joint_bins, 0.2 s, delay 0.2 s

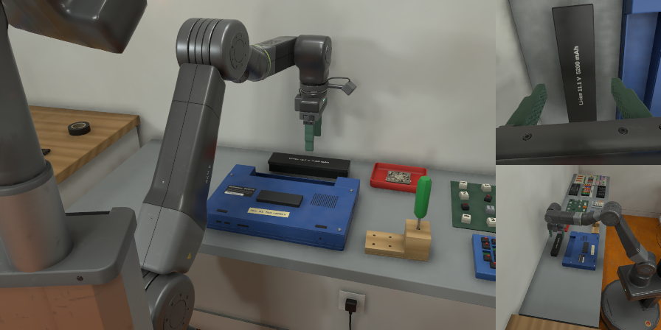R joints 25 47 50 0 83 84, 604 -328 922, 0 0 -100, -95 32 0, 80. Torso joints 326. Base. Camera -486 -192 1438, 88 3 -47, 0 -100 -5

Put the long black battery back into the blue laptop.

127 130 134 128 120 129 185 128 128 128 128
